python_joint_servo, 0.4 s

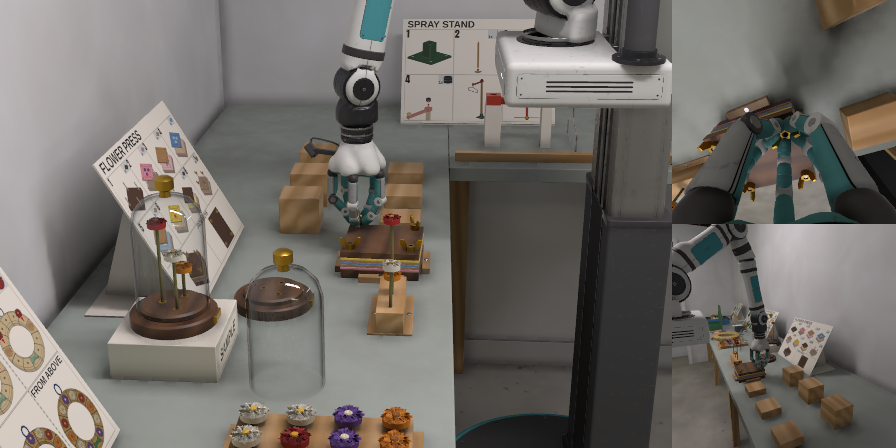R joints -24 43 124 1 13 -170, 426 165 73, 0 0 -100, -97 -23 0, 12, tips 0 -11 145, 11 -5 145, 9 12 147, -9 13 147, -12 -5 145. Torso joints 864. Base. Camera 293 1940 730, 9 -93 -35, -100 -9 -1
arm.servo_j([-0.420, 0.759, 2.157, 0.011, 0.221, -2.960])
arm.gripper.move(0.012)
arm.move_thumb(0.000, -0.011, 0.145)
arm.move_index(0.011, -0.005, 0.145)
arm.move_middle(0.009, 0.012, 0.147)
arm.move_ring(-0.009, 0.013, 0.147)
arm.move_little(-0.012, -0.005, 0.145)
torso.move(0.864)
base.move(0.000, 0.000, 0.000)

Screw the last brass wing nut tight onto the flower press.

arm.servo_j([-0.418, 0.767, 2.152, 0.012, 0.218, -2.961])
arm.gripper.move(0.000)
arm.move_thumb(0.000, -0.002, 0.139)
arm.move_index(0.000, 0.001, 0.138)
arm.move_middle(-0.005, -0.004, 0.134)
arm.move_ring(0.004, -0.003, 0.134)
arm.move_little(0.000, 0.005, 0.137)
